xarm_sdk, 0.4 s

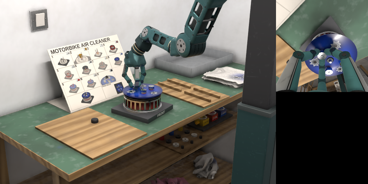R 540 -90 916, 0 0 -100, -93 -37 0, 17, tips 0 -16 151, 14 8 151, -16 9 152. Base. Camera -611 1197 1541, 62 -70 -36, -75 -66 0
arm.set_servo_cartesian([540.1, -90.1, 916.2, -179.9, 0.1, -68.4])
arm.set_gripper_position(100)
arm.move_thumb(0.0, -16.0, 151.3)
arm.move_index(14.2, 8.2, 151.2)
arm.move_middle(-16.0, 9.3, 151.8)
base.move(0.0, 0.0, 0.0)

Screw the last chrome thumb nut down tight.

arm.set_servo_cartesian([537.3, -88.7, 916.1, -180.0, 0.1, -88.9])
arm.set_gripper_position(14)
arm.move_thumb(0.0, 6.8, 137.9)
arm.move_index(-14.1, -7.8, 130.1)
arm.move_middle(13.3, -7.5, 131.2)
base.move(-0.2, 0.0, 0.0)
